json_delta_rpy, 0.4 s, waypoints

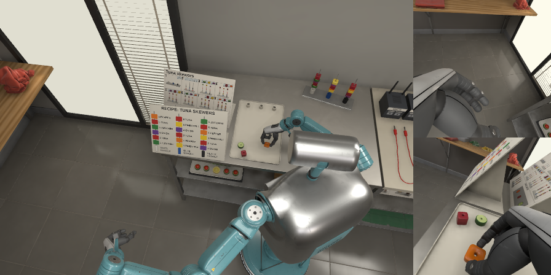R 418 -104 77, -23 28 -93, 76 65 1, 14, tips 15 26 125, 15 66 125, 7 44 68. L 218 684 340, 37 -64 -67, -52 -74 42, 36, tips 15 -21 125, 21 -72 126, 4 -72 125. Base. Camera -176 470 1433, 49 -19 -85, -45 -89 -6

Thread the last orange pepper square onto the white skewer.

{"right": {"position": {"x": 34.2, "y": -95.5, "z": 33.3}, "rotation": {"roll": -0.3, "pitch": 0.3, "yaw": -18.0}, "grip": 0.00, "thumb": {"thumb_x": 1.0, "thumb_y": 7.0, "thumb_z": -2.0}, "index": {"index_x": 1.0, "index_y": -7.0, "index_z": -2.0}, "middle": {"middle_x": -0.1, "middle_y": 0.0, "middle_z": -0.4}}, "left": {"position": {"x": -0.1, "y": 0.0, "z": -0.3}, "thumb": {"thumb_x": 0.0, "thumb_y": -0.1, "thumb_z": 0.0}, "index": {"index_x": 0.0, "index_y": -0.1, "index_z": 0.0}, "middle": {"middle_x": 0.7, "middle_y": -0.5, "middle_z": 0.4}}}
